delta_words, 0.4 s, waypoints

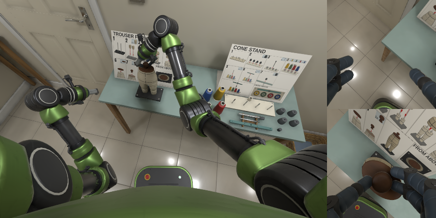R -91 559 547, -19 93 30, 83 -1 56, 25, tips 0 -21 146, 12 21 147, -12 20 147. L -375 604 376, -21 87 45, 91 1 42, 82, tips 0 50 145, 12 -49 146, -12 -49 147. Base. Camera 1595, 0 89 46, 100 0 0

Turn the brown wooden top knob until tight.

R up 1 ccw 11 tipleft 1 close 20t500516492i500484494m500487494 L left 1 near 1 tipaway 0 open 1t500500500i500500500m500500500 B500501500
